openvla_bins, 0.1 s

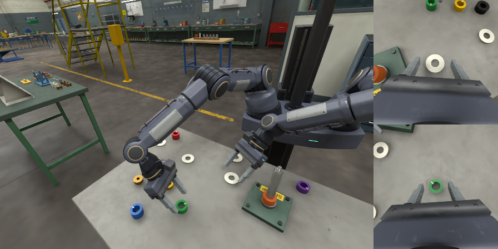R -27 250 561, 56 79 27, -38 53 -76, 62. L 184 180 652, -57 80 22, -38 -49 79, 79. Base. Camera 561, -6 -83 -55

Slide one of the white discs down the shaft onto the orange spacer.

128 128 128 128 128 128 145 127 131 129 128 128 128 183 128 128 128
